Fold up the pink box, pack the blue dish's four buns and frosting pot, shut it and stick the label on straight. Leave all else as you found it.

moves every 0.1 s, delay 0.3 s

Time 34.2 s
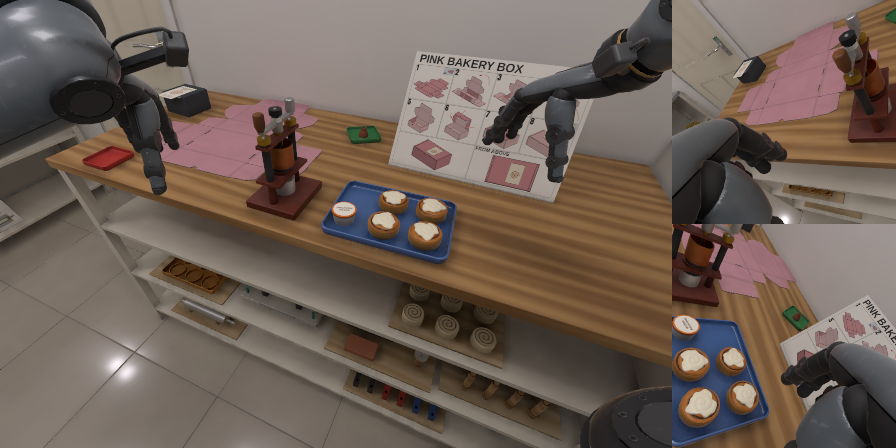C541 R567555353500600501469500595096t517487622i529606624m506607625r482607621e598503245 L439554346500600500530500405096t517513622i529394623m506393625r482393621e383540264 E481541

hold
R500498500 L500498500
R500492500e500492500 L500492500e500492500
R500484500e500483500 L500484500e500483500
R500477499e500478500 L500477499e500478500
R500473499e499478499 L500473499e501477501
R500475500e499479500 L500476500e501478501
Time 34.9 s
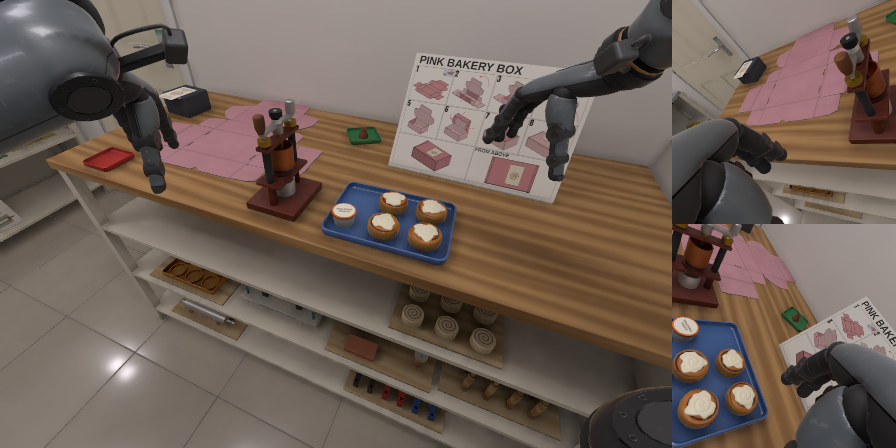C541 R567555353500600501469500595096t517487622i529606624m506607625r482607621e598504245 L439553346500600500531500405096t517513622i529394623m506393625r482393621e383541264 E481541

R500480500e500480500 L500480500e500480500
R500481500e501480500 L500480500e500480500
R500479500e500479500 L500479500e500479500
R500479500e500479500 L500479500e500479500
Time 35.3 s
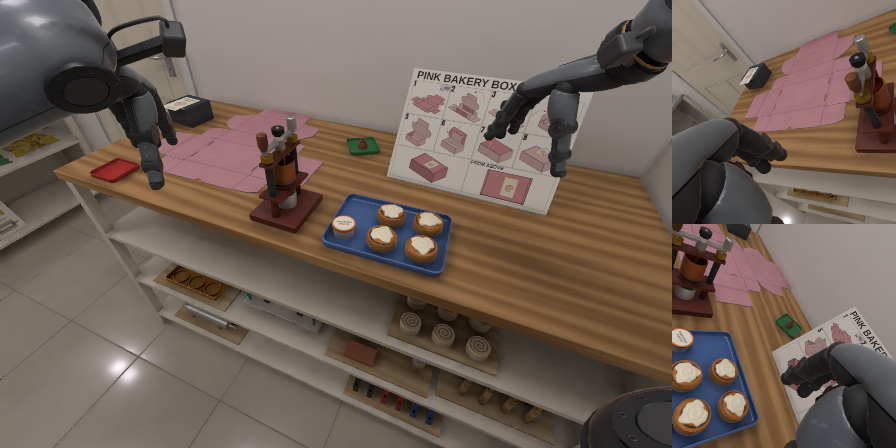C541 R567553353500600501469500595096t517487622i529606624m506607625r482607621e597504245 L439552346500600500531500405096t517513622i529394623m506393625r482393621e383540264 E481541

R500479500e500479500 L500480500e500479500
R500483500e500480500 L500483500e499481499
R500489500e501482500 L500488500e499485499
hold
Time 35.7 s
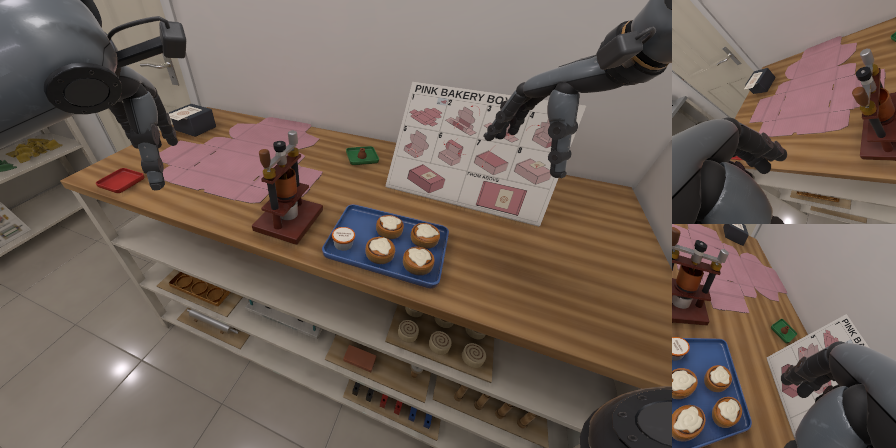C541 R567553353500600501469500595096t517487622i529606624m506607625r482607621e598504245 L439552346500600500531500405096t517513622i529394623m506393625r482393621e383541264 E481541

hold
hold
R500498500
hold
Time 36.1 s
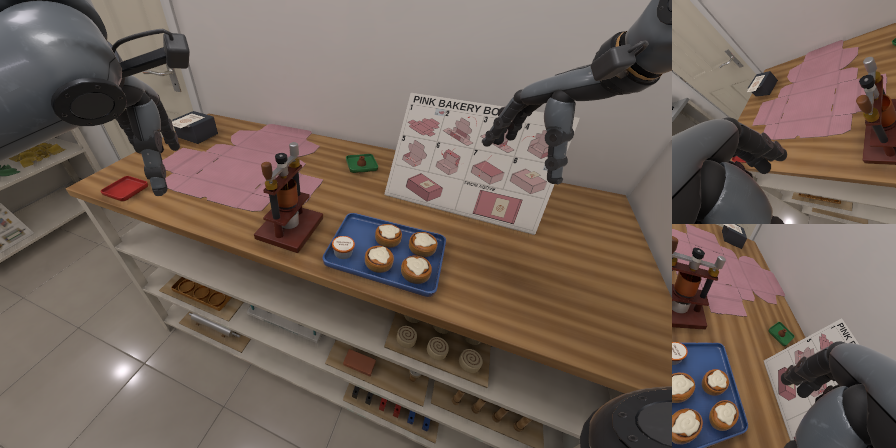C541 R567556353500600501469499595096t517487622i529606623m506607625r482607621e598503245 L439554346500600500530500405096t517513622i529394623m506393625r482393621e383541264 E481541

E504501
E522506
E552514
E587523
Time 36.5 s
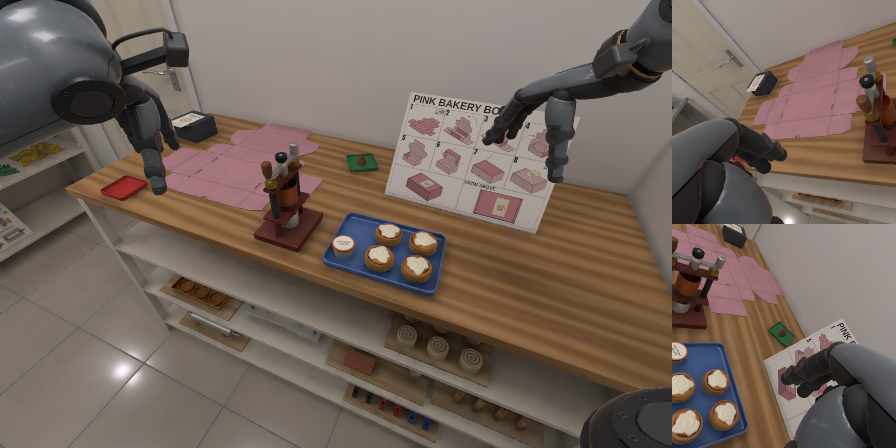C541 R567555353500600501469500595096t517487622i529606623m506607625r482607621e598503245 L439554346500600500530500405096t517513622i529394623m506393625r482393621e383540264 E481541

E615530
E631534
E631535
E616531
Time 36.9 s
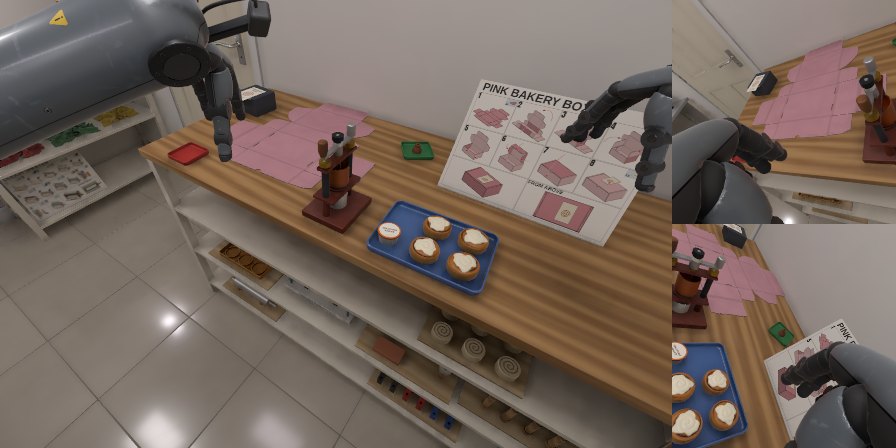C544 R588554339500600501486500599096t517487622i529606623m506607625r482607621e599502227 L460553355500600500513500401096t517513622i529394623m506393625r482393621e391539284 E491544

E586523
E550513
hold
hold
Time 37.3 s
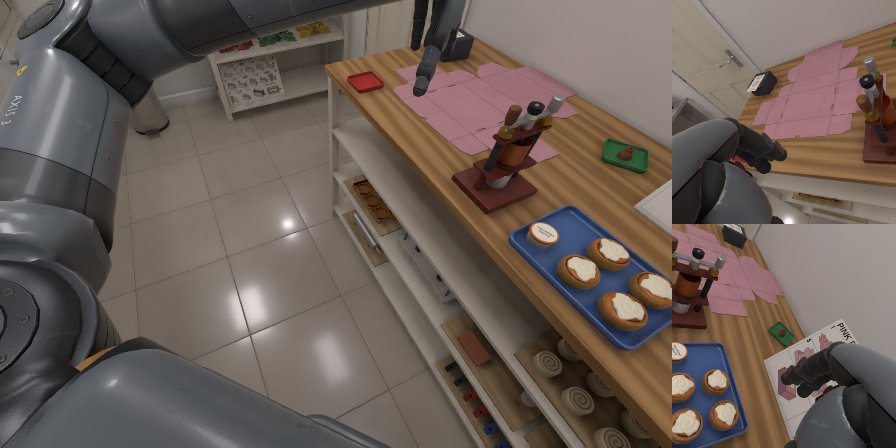C553 R634551270501600500545500589096t517487622i529606623m506607625r482607621e580499172 L537549355500600500455500411096t517513622i529394623m506393625r482393621e440536336 E526553

hold
hold
hold
hold
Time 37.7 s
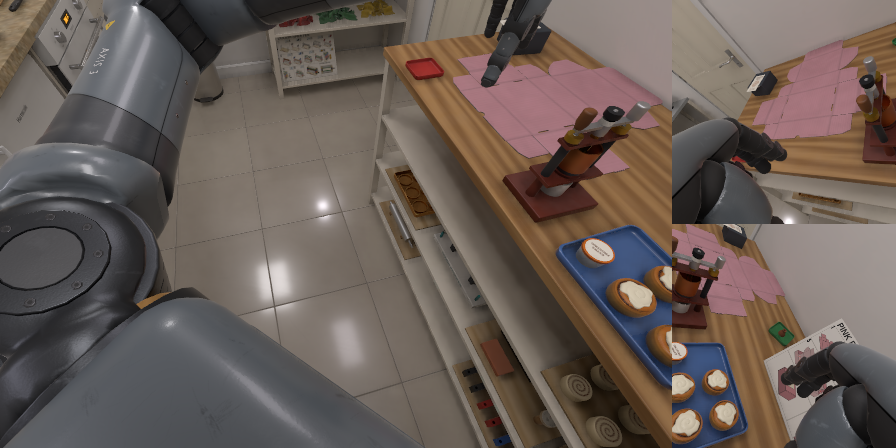C555 R638550254501600500555500583096t517487622i529606623m506607625r482607621e572498162 L552549350500600500445500417096t517513622i529394623m506393625r482393621e453536342 E533555

B501500501
B505500506
B511500516
B518500527
R501501505 L500502504 B525501538
B532501546
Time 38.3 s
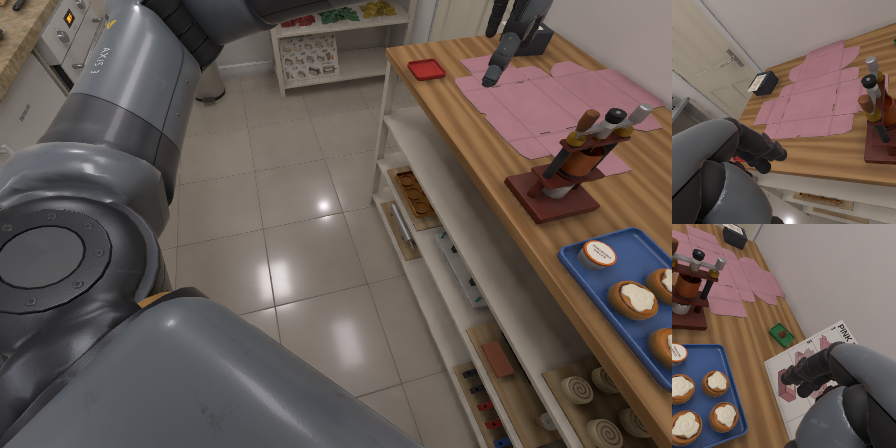C555 R638550254501600501555499583096t517487622i529606624m506607625r482607621e572498162 L552549350500600500445500417096t517513622i529394623m506393625r482393621e454536343 E533555

B538502554
R499500502 L499500502 B543502560
B547503567
B551504572
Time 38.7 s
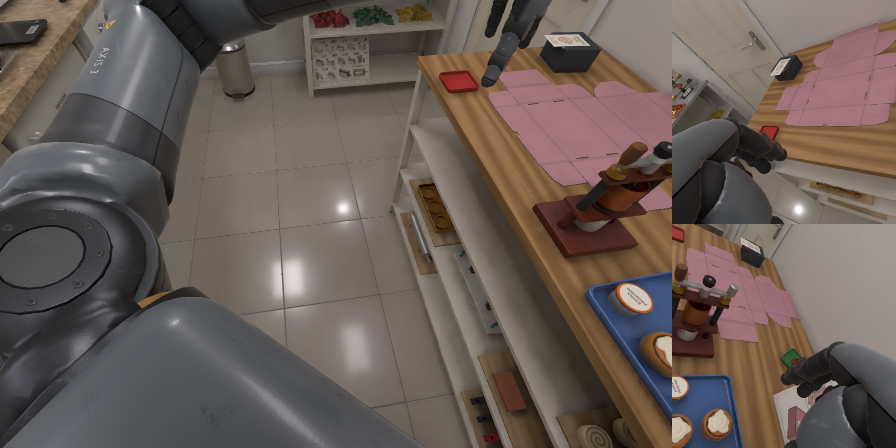C555 R638550254500600500555499583096t517487622i529606623m506607625r482607621e570498160 L552549350500600500445500417096t517513622i529394623m506393625r482393621e454536341 E533555

L499501502 B554504576
R499500503 B556504578
B557504579
B558505581
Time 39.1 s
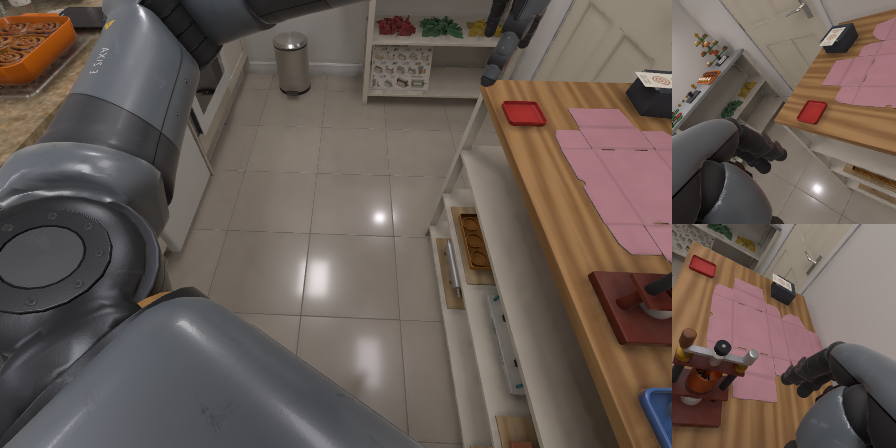C555 R638551254500600501555499583096t517487622i529606623m506607625r482607621e572498163 L551549350500600500445500417096t517513622i529394623m506393625r482393621e453536343 E533555

B558505581
B556505577
B553504573
B550504568
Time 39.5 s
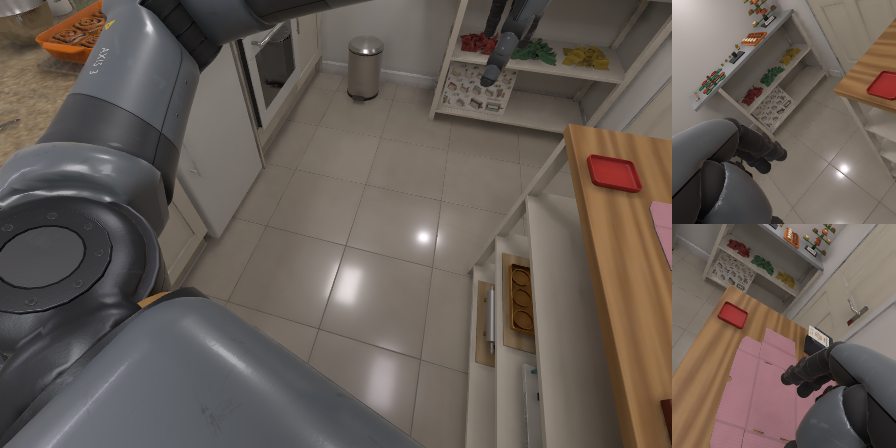C555 R638551254500600500555500583096t517487622i529606623m506607625r482607621e569498158 L551549350500600500445500417096t517513622i529394623m506393625r482393621e455536341 E533555

B547503563
B542503557
R499499498 B536502549
L499499498 B530502541
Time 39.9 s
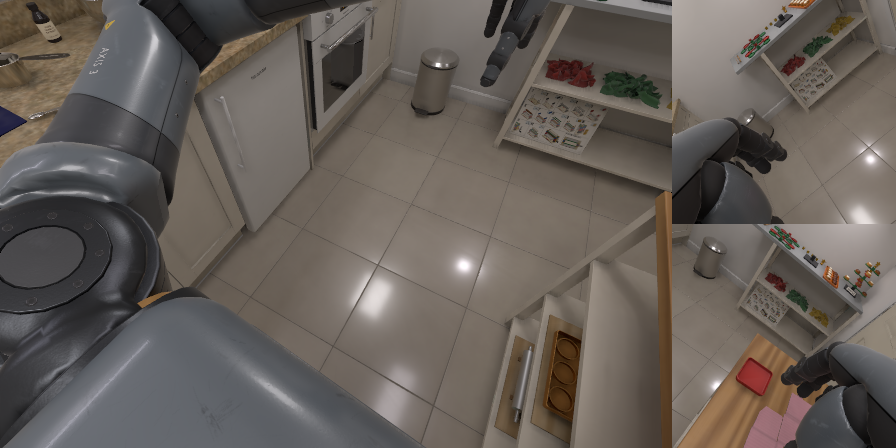C555 R638551254500600500555500583096t517487622i529606623m506607625r482607621e569498158 L551549350500600500445500417096t517513622i529394623m506393625r482393621e454536341 E533555

B524502532
B517501523
R499499497 B510501513
R500499496 L501499497
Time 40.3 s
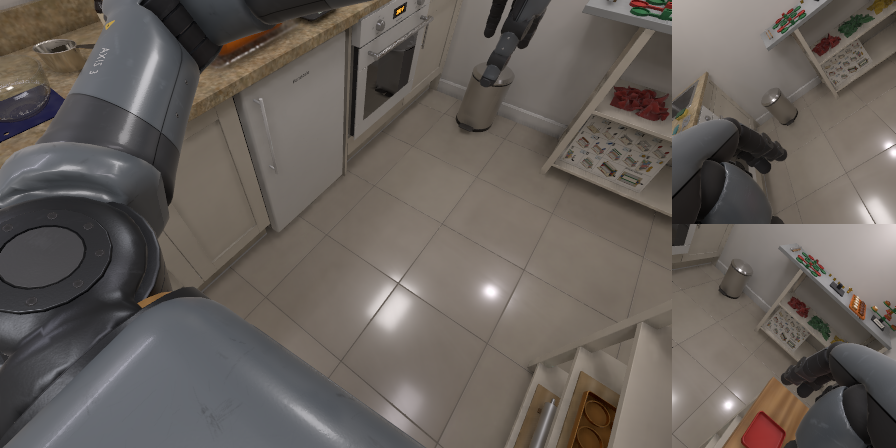C555 R638551254500600500555500583096t517487622i529606623m506607625r482607621e571498160 L551549350500600500445500417096t517513622i529394623m506393625r482393621e454536341 E533555

B504501500
B511501495
B520501490
B527501482
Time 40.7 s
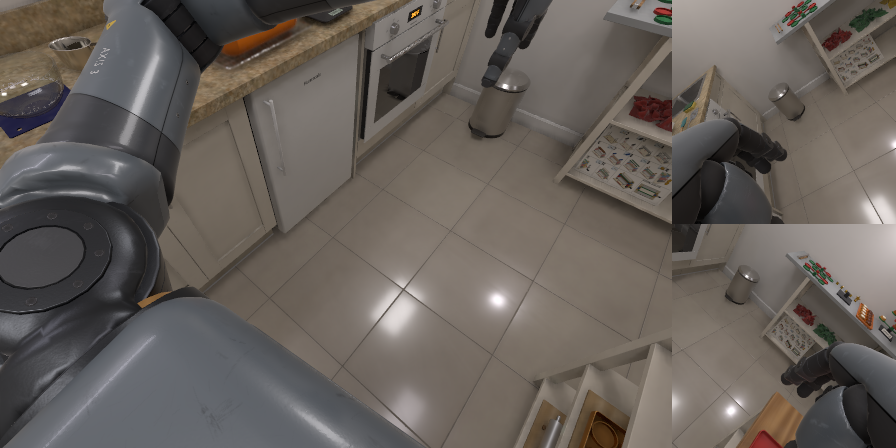C555 R638551254500600500555500583096t517487622i529606623m506607625r482607621e572498162 L552549349500600500445500417096t517513622i529394623m506393625r482393621e453536342 E533555

B534500474
R502501501 B540499468
L502499498 B546499464
R501500498 B551498463
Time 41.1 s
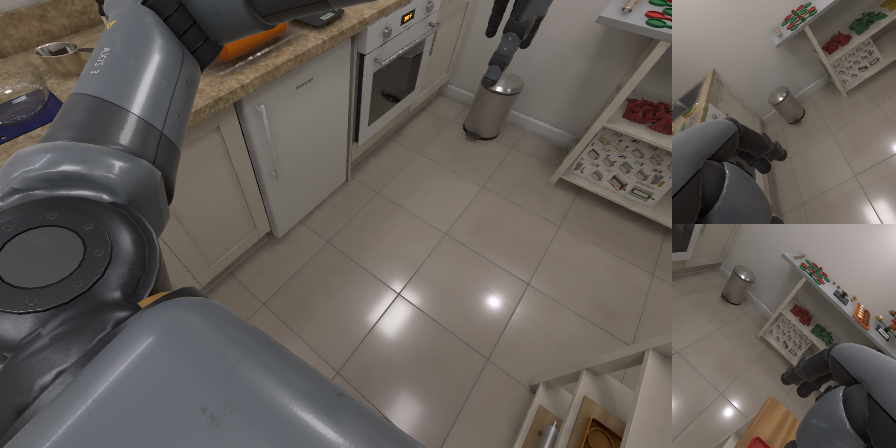C555 R638550254501600500555499583096t517487622i529606623m506607625r482607621e572498161 L552549349500600500445500417096t517513622i529394623m506393625r482393621e452536340 E533555

B556498460
B561497458
B566497457
B569496455
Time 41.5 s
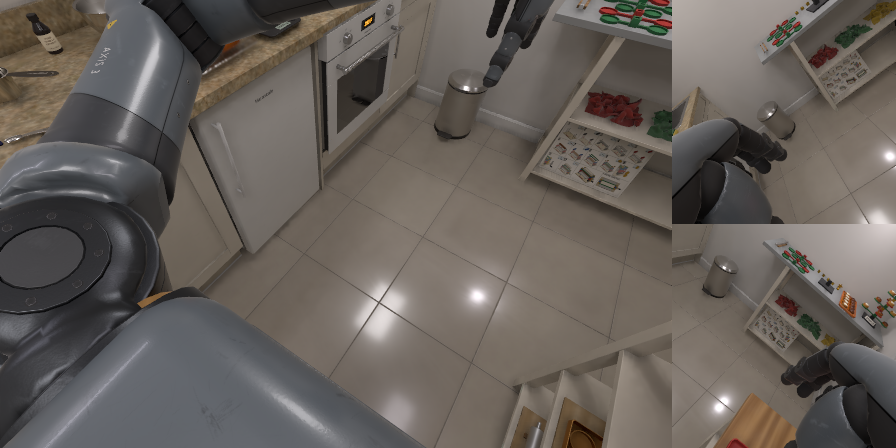C555 R638550253501600500555499583096t517487622i529606623m506607625r482607621e572498162 L552549349500600500445500417096t517513622i529394623m506393625r482393621e451536340 E533555

B571496455
B572495455
B572495457
B572496459
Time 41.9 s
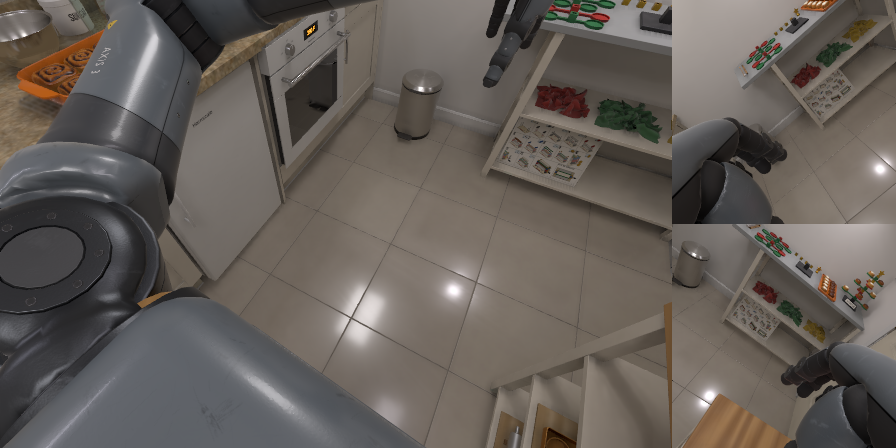C555 R638550253501600500555499583096t517487622i529606623m506607625r482607621e572498160 L552549349500600500445500417096t517513622i529394623m506393625r482393621e450536338 E533555

B572496462
B571496462
B568496462
B564496466
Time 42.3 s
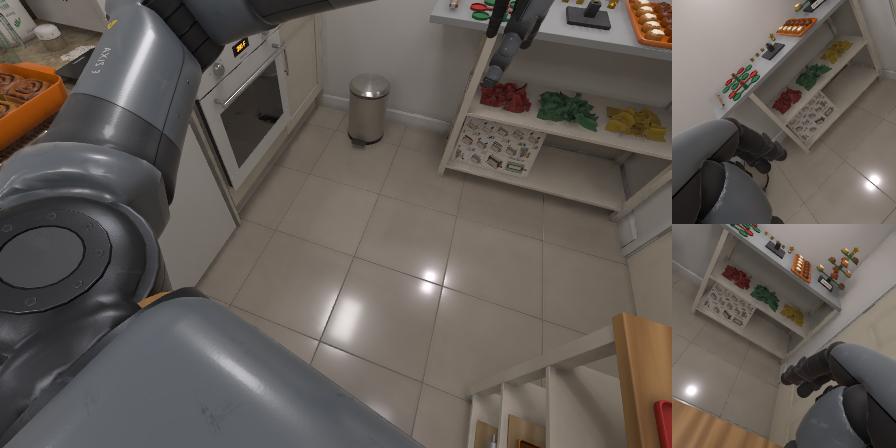C555 R638550253501600500555500583096t517487622i529606623m506607625r482607621e572498162 L552549349500600500445500417096t517513622i529394623m506393625r482393621e454536342 E533555

B560497468
B557497471
B552497473
B546498476
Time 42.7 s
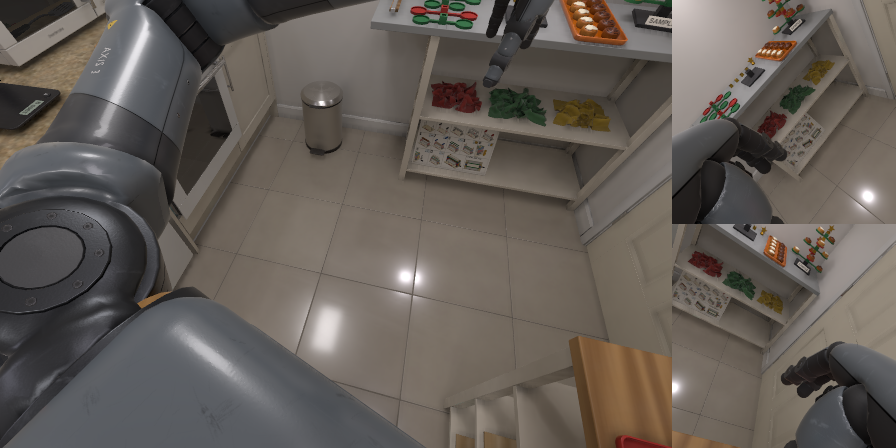C555 R638551253500600500555500583096t517487622i529606623m506607625r482607621e571498160 L552549349500600500445500417096t517513622i529394623m506393625r482393621e450536338 E533555

B540498481
B533498485
R498499499 L497498498 B526499487
B519499494
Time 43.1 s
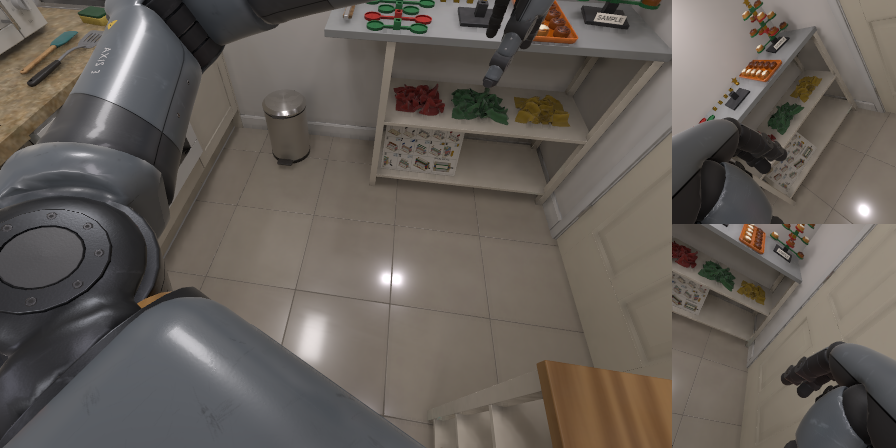C555 R638551253500600500555500583096t517487622i529606623m506607625r482607621e571498160 L552549349500600500445500417096t517513622i529394623m506393625r482393621e451536339 E533555

B512499498
B505499499
B501499495
L499499498 B499499486
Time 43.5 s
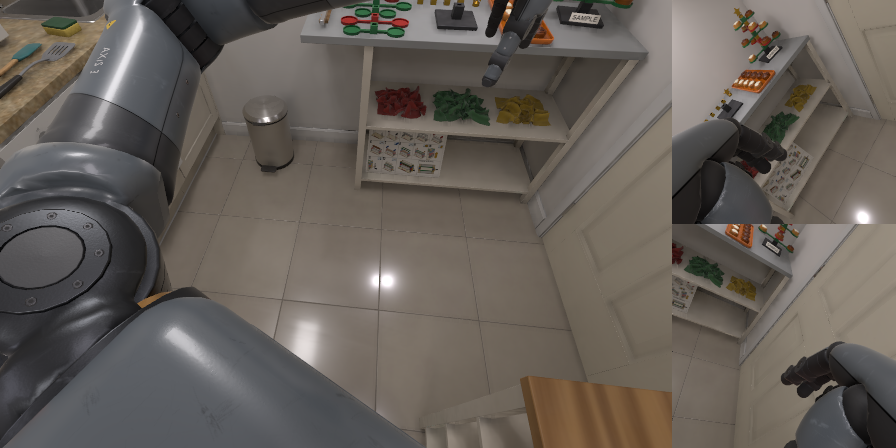C555 R638551254500600500555500583096t517487622i529606623m506607625r482607621e572498162 L552549349499600500445500417096t517513622i529394623m506393625r482393621e453536342 E533555

B500499474
R501500498 L502500499 B500499464
B500499457
B500499451
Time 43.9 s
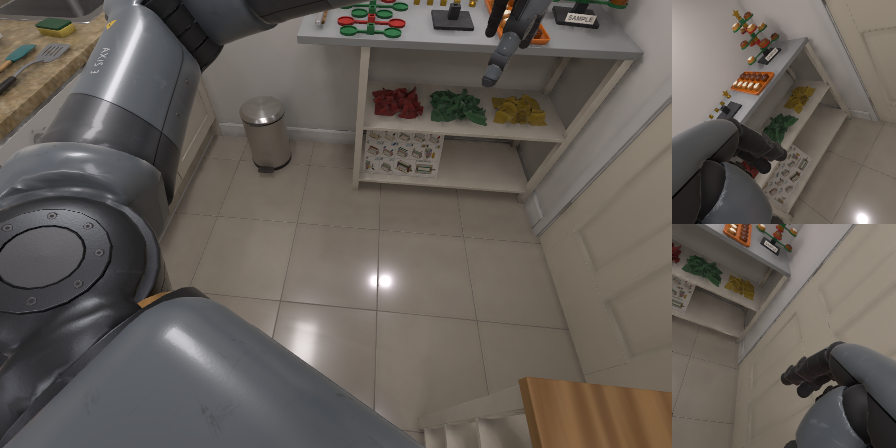C555 R638550254501600500555500583096t517487622i529606623m506607625r482607621e573498162 L552549349500600500445500417096t517513622i529394623m506393625r482393621e454536342 E533555

B501499444
R500499498 L500499499 B500499438
L501500499 B500499433
B500499427
